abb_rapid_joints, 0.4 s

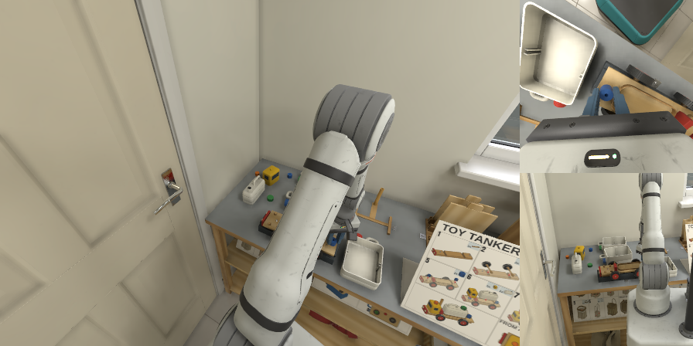R joints 89 32 121 0 27 -43, 70 -447 845, 0 0 -100, 72 70 0, 24. Torso joints 491. Base. Head -51 39. Camera -23 84 1533, 49 -60 -63, -78 -63 0
MoveAbsJ [88.7,32.1,120.6,0.0,27.4,-42.8], vmax, fine, tool0;
g_MoveTo 23.9;
Set_torso [490.8];
Set_base [0.0,0.0,0.0];
Set_head [-50.9,39.0];

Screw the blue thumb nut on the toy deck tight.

MoveAbsJ [88.7,32.2,120.5,0.1,27.3,7.9], vmax, fine, tool0;
g_MoveTo 15.9;
Set_base [0.1,0.0,0.0];
